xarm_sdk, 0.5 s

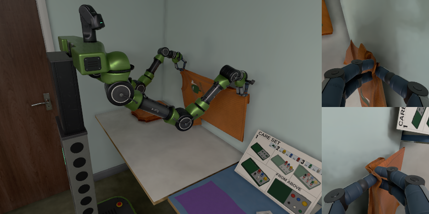R 832 -329 481, 57 0 -82, -81 -18 -56, 0, tips 0 -5 141, 12 7 144, -12 9 144. L 834 300 481, 57 0 -82, 79 -24 56, 1, tips 0 8 142, 12 -10 144, -12 -9 144. Base. Camera -210 -1059 919, 48 77 -42, 86 -52 3
right.set_servo_cartesian([831.8, -328.6, 481.4, -145.7, -5.9, -81.8])
right.set_gripper_position(0)
right.move_thumb(0.0, -5.3, 141.3)
right.move_index(11.5, 7.4, 143.9)
right.move_middle(-11.5, 8.5, 144.1)
left.set_servo_cartesian([834.2, 300.2, 480.9, 145.8, -8.1, 78.3])
left.set_gripper_position(5)
left.move_thumb(0.0, 8.3, 142.4)
left.move_index(11.5, -9.6, 144.3)
left.move_middle(-11.5, -9.3, 144.3)
base.move(0.0, 0.0, 0.0)

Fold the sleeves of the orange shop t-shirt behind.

right.set_servo_cartesian([772.3, -328.8, 441.1, -148.9, -5.4, -81.5])
right.move_thumb(0.0, 12.9, 130.8)
right.move_index(11.5, -7.6, 136.8)
right.move_middle(-11.5, -8.1, 136.1)
left.set_servo_cartesian([774.5, 300.1, 440.6, 149.0, -7.3, 77.9])
left.set_gripper_position(0)
left.move_thumb(0.0, -13.1, 130.0)
left.move_index(11.5, 7.3, 136.4)
left.move_middle(-11.5, 6.5, 137.0)
base.move(0.0, 0.1, 0.0)
